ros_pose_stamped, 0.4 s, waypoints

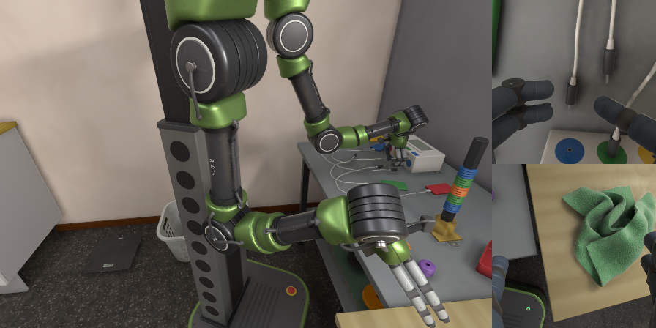R 448 -215 172, 55 1 -84, 33 -92 20, 126, tips 0 -75 146, 12 74 147, -12 74 147. L 482 513 39, 2 -5 -100, -40 91 -6, 34, tips 0 26 130, 12 -25 130, -12 -25 130. Base. Camera 297 -621 639, -35 79 -50, 92 38 -5
right_pose: {position: {x: 0.4475, y: -0.2155, z: 0.1722}, orientation: {x: 0.940, y: 0.190, z: 0.280, w: 0.051}}
right_gripper: {position: 0.1261}
right_thumb: {thumb_x: 0.0000, thumb_y: -0.0748, thumb_z: 0.1456}
right_index: {index_x: 0.0115, index_y: 0.0736, index_z: 0.1467}
right_middle: {middle_x: -0.0115, middle_y: 0.0736, middle_z: 0.1467}
left_pose: {position: {x: 0.4820, y: 0.5127, z: 0.0385}, orientation: {x: -0.207, y: 0.978, z: -0.028, w: 0.003}}
left_gripper: {position: 0.0340}
left_thumb: {thumb_x: 0.0000, thumb_y: 0.0260, thumb_z: 0.1296}
left_index: {index_x: 0.0115, index_y: -0.0250, index_z: 0.1304}
left_middle: {middle_x: -0.0115, middle_y: -0.0252, middle_z: 0.1304}
base: {forward: 0.0000, left: 0.0000, turn_left: 0.000}

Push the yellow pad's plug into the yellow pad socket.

right_pose: {position: {x: 0.4470, y: -0.2156, z: 0.1727}, orientation: {x: 0.939, y: 0.190, z: 0.281, w: 0.051}}
left_pose: {position: {x: 0.4872, y: 0.5105, z: 0.0325}, orientation: {x: -0.191, y: 0.981, z: -0.033, w: 0.007}}
left_gripper: {position: 0.0343}
left_thumb: {thumb_x: 0.0000, thumb_y: 0.0266, thumb_z: 0.1288}
left_index: {index_x: 0.0115, index_y: -0.0251, index_z: 0.1303}
left_middle: {middle_x: -0.0115, middle_y: -0.0253, middle_z: 0.1303}
base: {forward: -0.0002, left: -0.0001, turn_left: 0.000}
